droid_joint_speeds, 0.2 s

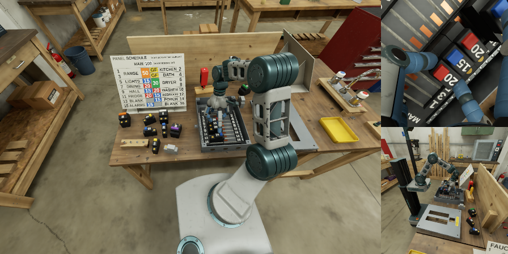R joints 56 -62 30 100 -9 65 -70, 481 -70 88, -27 4 -96, 9 100 1, 33, tips 0 -25 157, 98 0 156, 0 27 158, -98 0 156. Torso joints 576. Base. Head -9 55. Camera 11 152 736, 56 -9 -82, -16 -99 0

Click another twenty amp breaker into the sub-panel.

[0.00, 0.00, 0.05, 0.01, 0.02, -0.05, -0.02, 0.88, 0.000, 0.043, -0.035, 0.009, 0.000, -0.004, 0.000, -0.061, -0.061, 0.000, 0.000, 0.000, -0.001, 0.000, 0.000, 0.00, 0.00, 0.00]
